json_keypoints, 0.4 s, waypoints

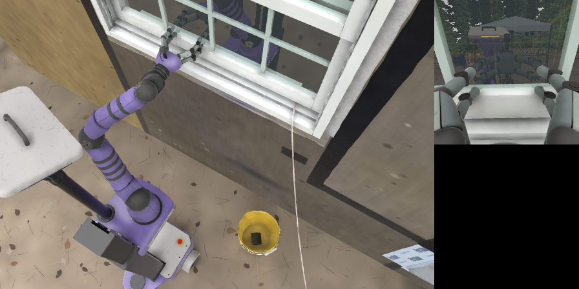R 569 3 1672, 100 0 5, 0 -100 0, 95, tips 18 -56 147, 18 55 147, -18 55 147, -18 -55 147. Camera -104 -567 2676, 34 24 -91, 52 -86 -3
{"arm": {"points": [449.6, 2.3, 1665.9, 569.2, 60.1, 1672.1, 569.6, -54.8, 1672.1], "thumb": [18.4, -55.7, 147.0], "index": [18.4, 55.1, 146.7], "middle": [-18.4, 55.2, 146.8], "ring": [-18.4, -55.1, 146.8]}}

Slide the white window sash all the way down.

{"arm": {"points": [450.5, 3.3, 1651.6, 570.2, 61.5, 1656.2, 570.7, -53.8, 1656.4], "thumb": [18.4, -55.9, 147.0], "index": [18.4, 55.9, 146.6], "middle": [-18.4, 55.9, 146.6], "ring": [-18.4, -56.7, 146.5]}}
